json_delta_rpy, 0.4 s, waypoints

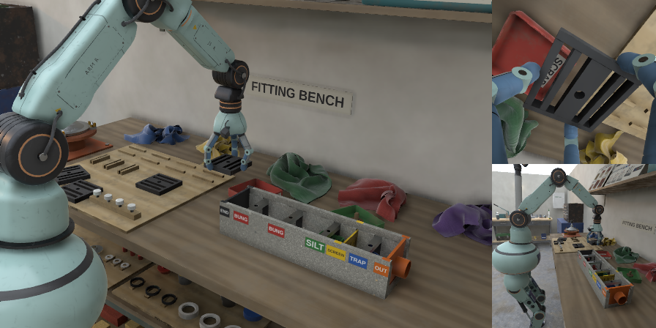R 541 -56 107, 1 0 -100, 2 100 0, 94, tips 0 -47 147, 53 26 147, -53 26 147. Base. Camera -473 -834 616, 76 54 -37, 59 -81 2

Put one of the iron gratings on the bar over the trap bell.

{"arm": {"position": {"x": -25.7, "y": -97.7, "z": 16.7}, "rotation": {"roll": -0.5, "pitch": 0.3, "yaw": 0.0}, "grip": 0.55, "thumb": {"thumb_x": 0.0, "thumb_y": 14.0, "thumb_z": -2.0}, "index": {"index_x": -58.0, "index_y": -13.0, "index_z": -17.0}, "middle": {"middle_x": 58.0, "middle_y": -13.0, "middle_z": -17.0}}, "base": {"forward": 0.0, "left": -0.2, "turn_left": 0.0}}
